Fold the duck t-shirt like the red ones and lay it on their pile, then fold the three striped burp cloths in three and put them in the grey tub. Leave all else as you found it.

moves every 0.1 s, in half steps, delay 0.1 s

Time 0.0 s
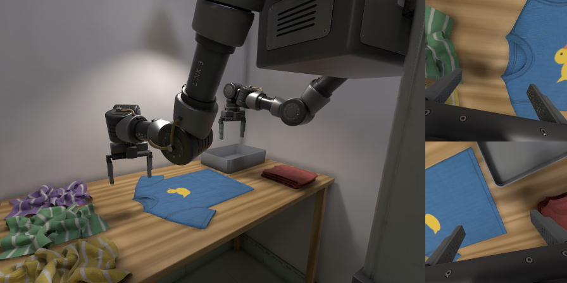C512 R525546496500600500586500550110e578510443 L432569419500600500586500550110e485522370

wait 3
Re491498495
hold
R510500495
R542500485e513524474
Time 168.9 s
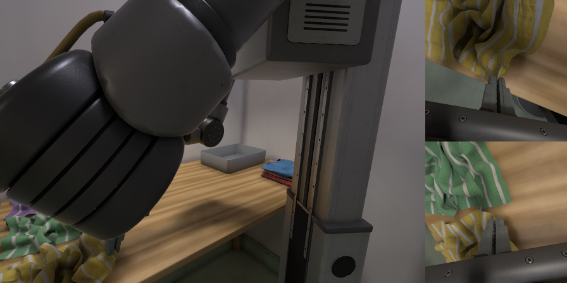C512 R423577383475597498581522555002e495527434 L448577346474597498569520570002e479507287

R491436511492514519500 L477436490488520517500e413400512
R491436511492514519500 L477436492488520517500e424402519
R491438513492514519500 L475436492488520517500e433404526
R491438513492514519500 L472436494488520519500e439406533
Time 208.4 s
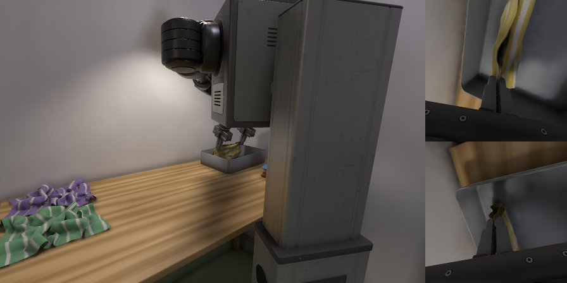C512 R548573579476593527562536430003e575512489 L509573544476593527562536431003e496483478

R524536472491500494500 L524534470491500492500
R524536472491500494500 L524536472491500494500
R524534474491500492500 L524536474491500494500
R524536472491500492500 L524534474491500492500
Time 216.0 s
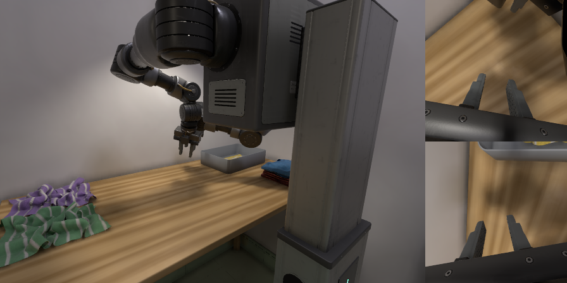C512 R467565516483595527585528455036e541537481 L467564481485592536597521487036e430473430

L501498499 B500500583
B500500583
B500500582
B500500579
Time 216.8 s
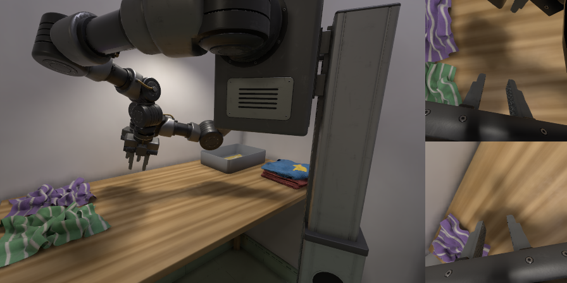C512 R414565462473595516596528501036e496537466 L430564431470592525592521534036e421473368

B500500560
B500500553
B500500547
L500500502 B500500539
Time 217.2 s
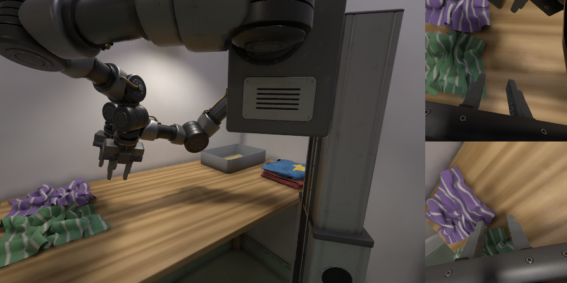C512 R402565435470595511594528518036e481537455 L423564408465592519584521551036e426473345

R500500502 B500500532
R501500504 B500500524
B500500517
R502500504 L500500504 B500500508
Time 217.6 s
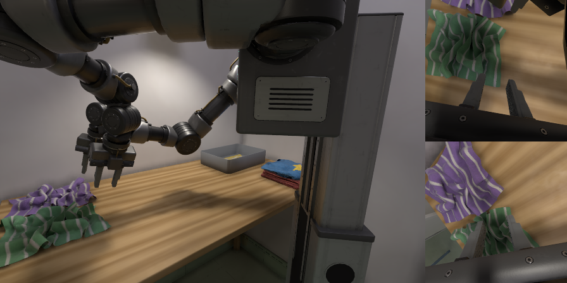C512 R397565420469595507592528528036e474537447 L421564395464592515578521559036e430473332

hold
hold
hold
hold
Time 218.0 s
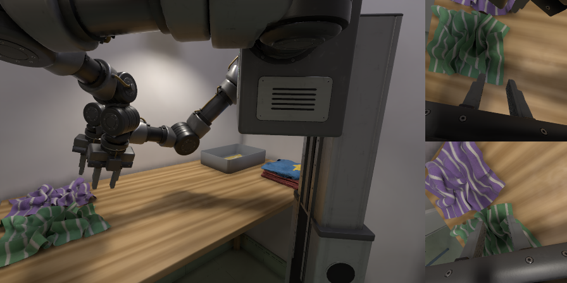C512 R397565419469595507592528529036e473538447 L421564394463592515577521560036e431473331

R500502498 L500502498
R500510498500500498500 L500512498500500496500
R500522500501500494500 L502524498499498492500
R500538498503498490500 L502538498499498488500
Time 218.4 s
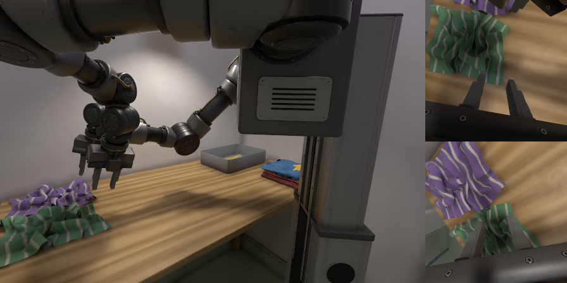C512 R397565419469595507592528529036e474538446 L421565394464592515577521560036e431474331

R498548496503498488500 L502548496498498484500
R499552494503498488500 L501554494498498482500
R500550496503498488500 L501552494498498484500
R500542496503498490500 L504542496501498488500
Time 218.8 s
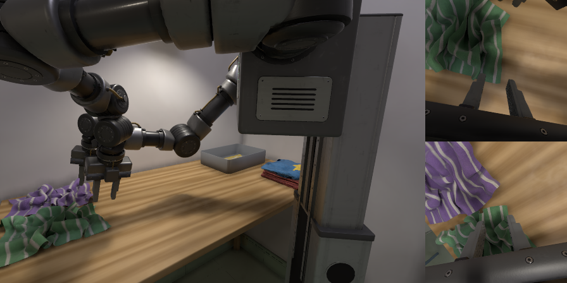C512 R396575418478597508593519531036e474538439 L421575393475596513578513561036e432481330

R500530498501500492500 L504530498499498490500
R502514498 L502516500
hold
hold
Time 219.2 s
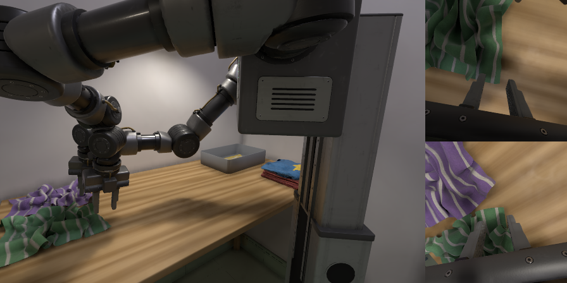C512 R396582417484598509594512531036e474537435 L422582392482598512578507562036e432486330

R500500502 L500498500
L500500500
R498510504 L500508500502500500500
R499520506502500498500 L500520500502500498500e502508500
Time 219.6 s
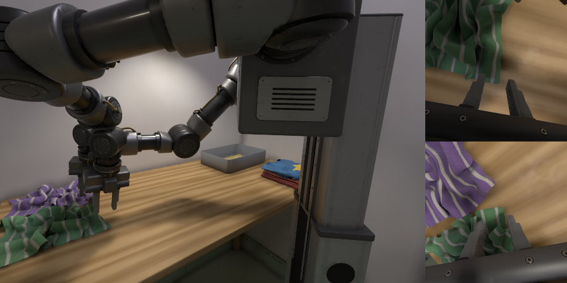C512 R397582417484598509594513531036e474537435 L422582392481598512578507562036e432486330

R501530506 L500532498
R499538506502500498500 L500538500502500498500
R501544506502500498500 L502544498504500498500
R498540504502500498500 L500542498504500498500
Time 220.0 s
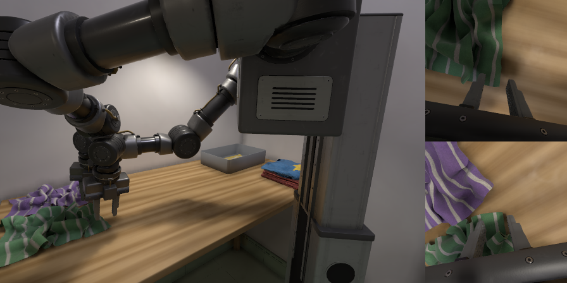C512 R396588419486598510594511531036e475537432 L422588392483598513578505562036e433490330

R500534502 L500534500
R500524500502500500495 L500524500500500500495
R500512500 L500512500
R498510500500500500489 L500506500500500500490
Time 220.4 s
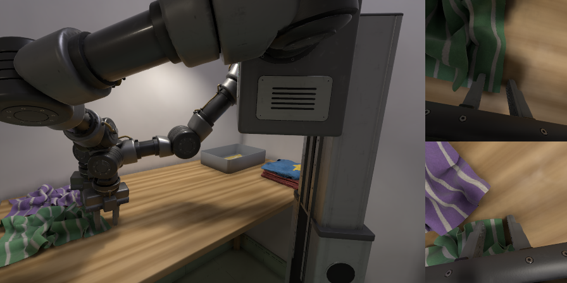C512 R396595419487598512594509531037e475537430 L422595392484598514578504562036e435496329

L498506498
R492508499500500502494 L496506498500500498492
R492508497 L496506496
R492508497498500502494 L496506498500500498496
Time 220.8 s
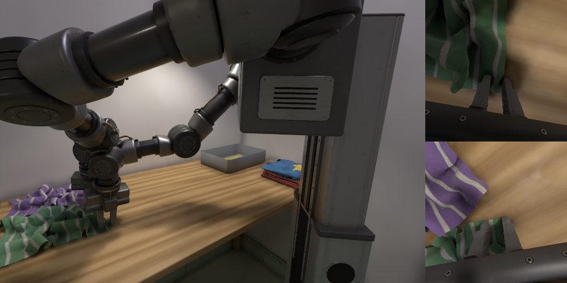C512 R397595419487598512595508532022e475536429 L422595392483598514578504562019e435496329

hold
R492508497500500502491 L496508498502500498495
R492508497500500502491
R494508497498500502497 L496508496500500500497
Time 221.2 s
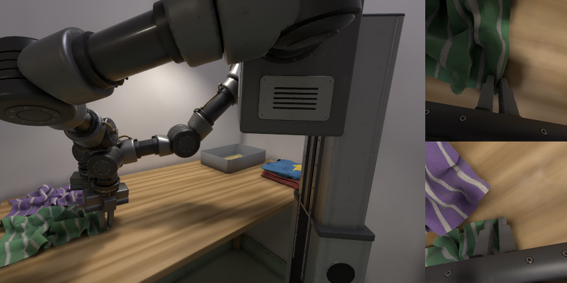C512 R396595419487598512594508532007e475536429 L422595392484598514578504562009e435496329

hold
R496508502500500500500 L498508500500500500495
R496508500 L496508498
R496508500
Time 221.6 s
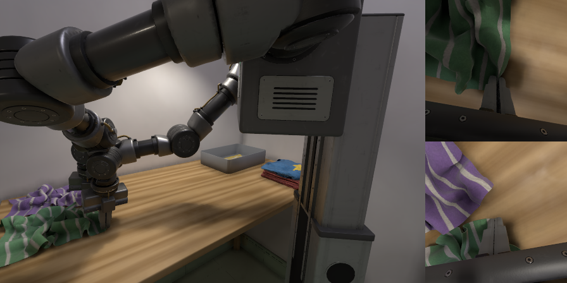C512 R395595419486598511594510532000e474535428 L421595391484598514578504562003e435496329

hold
hold
hold
R498494502 L496498498
R498480502 L496488498
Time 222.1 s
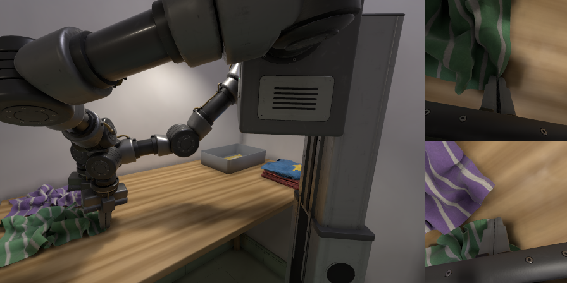C512 R395595418486598511594509532000e474535428 L421595391484598515578504562003e435496329

R498466500 L498480500e494480499
R502464500 L502476500
R502476500 L502484500
L500492500
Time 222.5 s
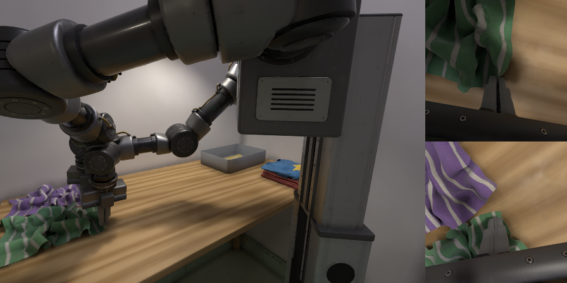C512 R395589419486598512594509532000e474536430 L421591391484598515578504562003e434493328

hold
hold
hold
hold
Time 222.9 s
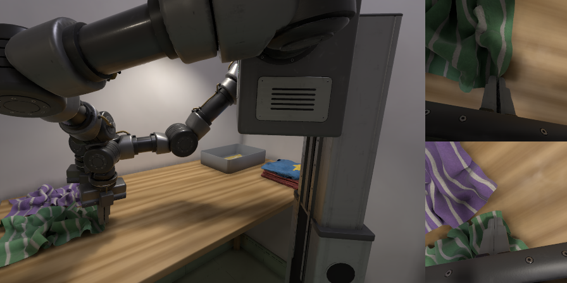C512 R394589419487598512594509532000e473535431 L420591391484598514578504562003e433492328

R498500500500498498509
R492500501498496496523
R488500501497494494500 L500502500
R488502501497490492525
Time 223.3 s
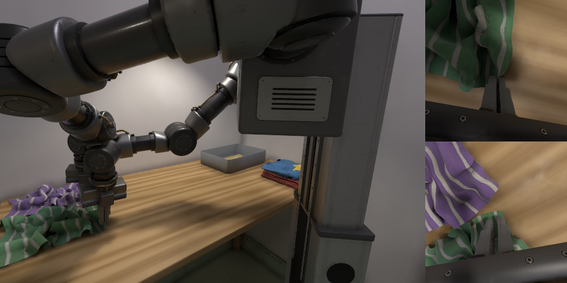C512 R393589419488599510594508534014e472534430 L421591391484598514578504562003e433492328

R488502501495490492500
R490502499495490492500
R496504498495490492500
R498508498497492494500
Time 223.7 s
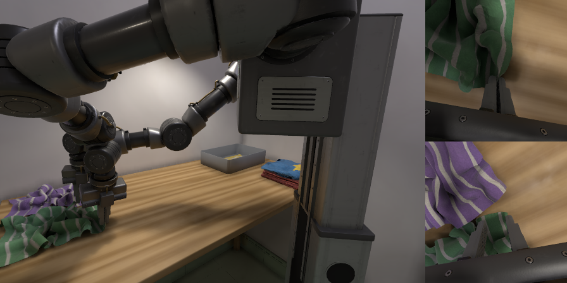C512 R391589419493600507591503540032e469530429 L421591391484598514578504562003e433492328

R500524500498496496500
R500534500500498498503
R502530500500500500500
R500520500
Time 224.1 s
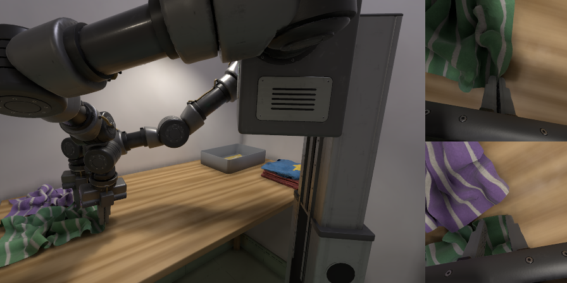C512 R391595419496600506590501543033e467527427 L421591391484598514578504562003e433492328

R500512500
R502510500500500500497
R502510500500500500493
hold
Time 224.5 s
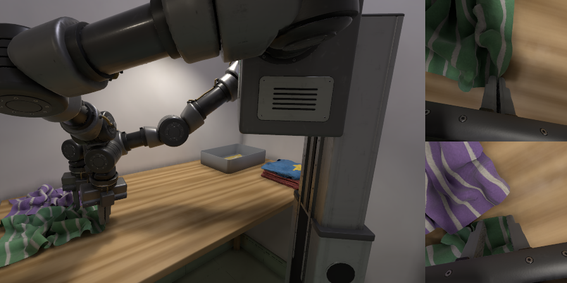C512 R391595419496600506590502543035e466527427 L421591391484598514578504562003e433492328

R500510502
hold
R500510502500500500497
hold
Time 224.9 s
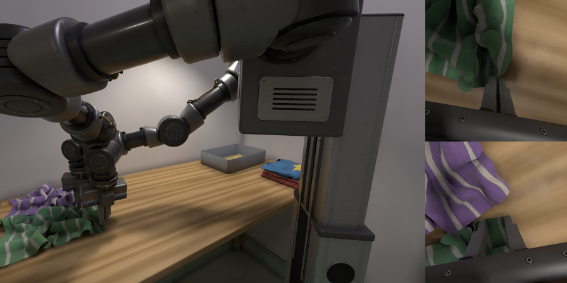C512 R391596419496600505590501543026e466527427 L421591391484598514578504562003e434492328

hold
hold
R500510500500500502496
hold
hold
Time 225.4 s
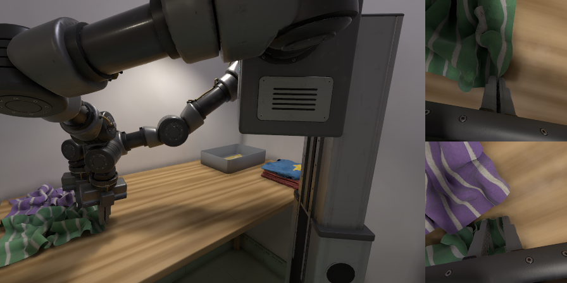C512 R391596419496600505590501543022e466527427 L421591391484598514578504562003e433492328

R502510502
R502510502500500500495
hold
hold
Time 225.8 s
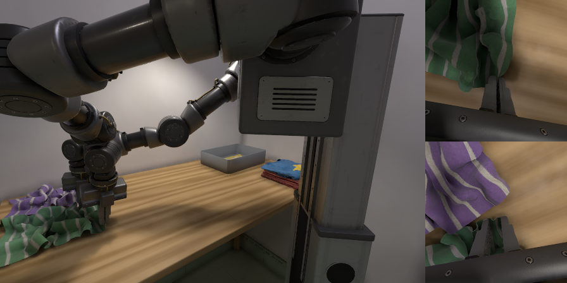C512 R391596419496600505590501543017e467527427 L421591391484598514578504562003e433492328

hold
R500510500500502500497
hold
hold
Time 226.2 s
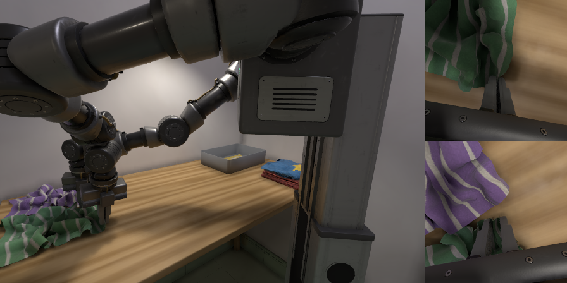C512 R391596419496600505590501543015e467527427 L421591391484598514578504562003e433492328

hold
R500510502500500500495
hold
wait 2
R502510502500500500497
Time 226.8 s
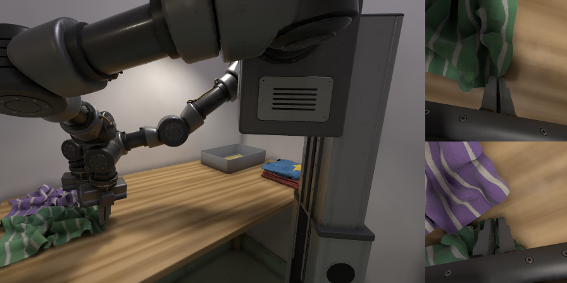C512 R391596419496600505590501543010e466527427 L421591391484598514578504562003e433492328

hold
R502510502500500500503
hold
R502510502502500500497
R502510502502500500497
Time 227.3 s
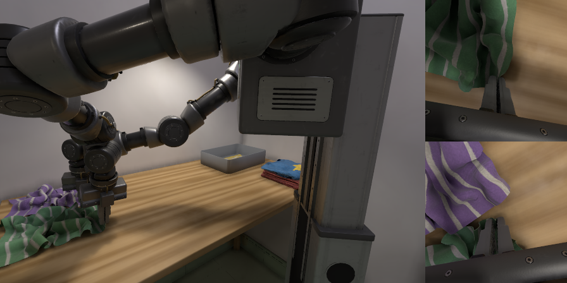C512 R391596419496600505590502543007e467527427 L421591391484598514578504562003e433492328

hold
hold
R504510502500500500504
hold
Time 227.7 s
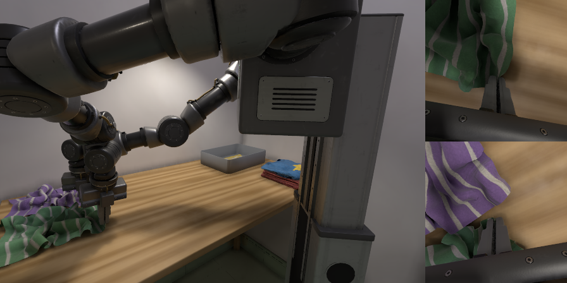C512 R391596419495600506590502543003e467527427 L421591391484598514578504562003e433492328

R504510502500500498495
hold
hold
hold
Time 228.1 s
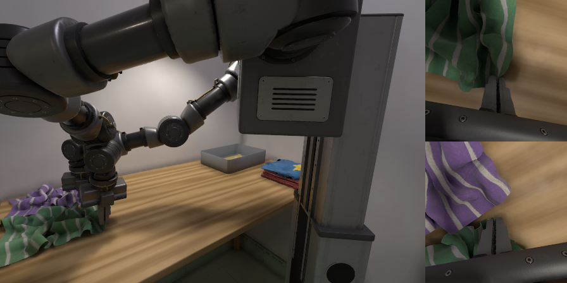C512 R391596419496600505590502543002e467527427 L421591391484598514578504562003e433492328

hold
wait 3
R506496499500500504500 L502492498496502500500
R508480497499502508500 L505482493494504503500
R510456495497502514500 L509470491490504503500
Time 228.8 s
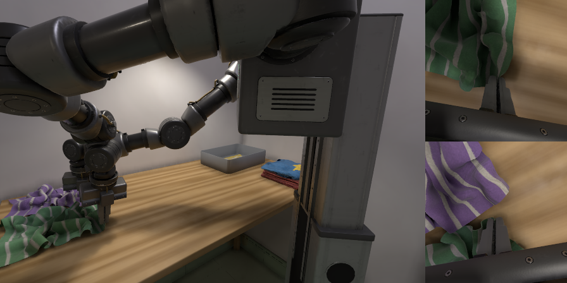C512 R391595419495600505590503543002e468528427 L421591391484598514579504562003e433492328

R513442493498502518500 L513460487488504505500
R519438492498500518500 L512456485486504505500
R519440494498502518500 L510458481486506505500
R519446494496506519500 L506458479489510509500
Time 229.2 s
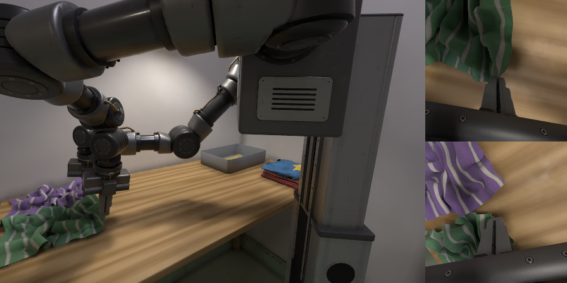C512 R394582417481598504589516542002e475537432 L423582388480598506580513558003e432486330

R522450496496510519500 L504456477492514515500e494456503
R526450499496512519500 L503456474492516519500
R532452501496514519500 L503454472492518521500
R534454502496514519500 L501454470494520521500
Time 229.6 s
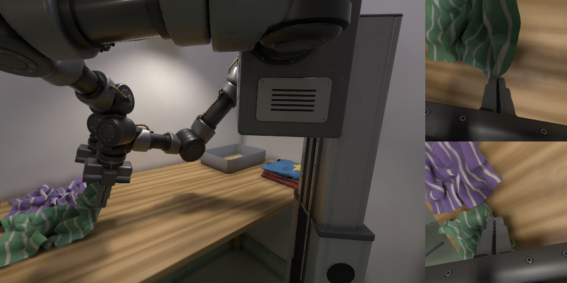C512 R399571416467594503589530534002e479543442 L424572382469595502584526548003e431477331

R535456504496514519500 L499456468494520521500
R535456504494514519500 L495454470494520523500e502448502
R535454506494514519500 L493452475494518523500e502438518
R533452507494514521500 L494450481492518521500e506436523
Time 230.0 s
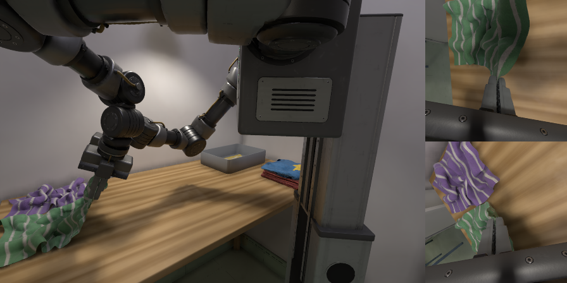C512 R407562417454589504587544524002e479542458 L423562376455589504584541534002e431468329

R531450507494514521500 L493450487490518521500e509440531
R527448507494514521500 L491448489490516523500e515434545
R525444505492512523500 L489446489488516523500e522432558
R524444503492510523500 L489446489488514523500e529432563
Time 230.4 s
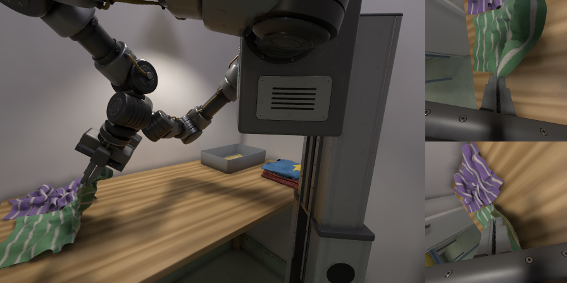C512 R413551418441581506581558513002e474533474 L422551373441581506580556520002e433454335

R523442504492510523500 L489444491488514523500e533442565
R521440506492510523500 L491442493488514523500e537446565
R521440506490510523500 L491442493488514523500e541448566
R521438506490512523500 L489440493489514525500e541456564
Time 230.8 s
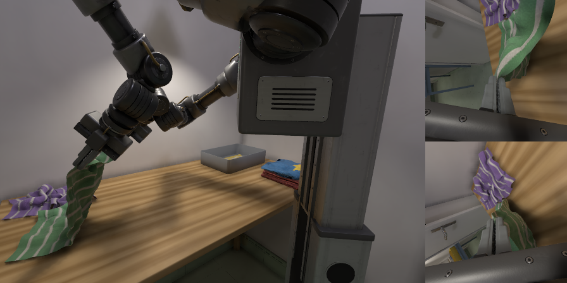C512 R418539419428570506570571504002e467519486 L420539371429570506570571507002e439441348

R519440504492512521500 L489440495488512523500e538466554
R514450503494508517500 L491452495490510519500e533476545
R510464501495506513500 L494466497493508515500e530480541
R504482502 L496482498e521488528
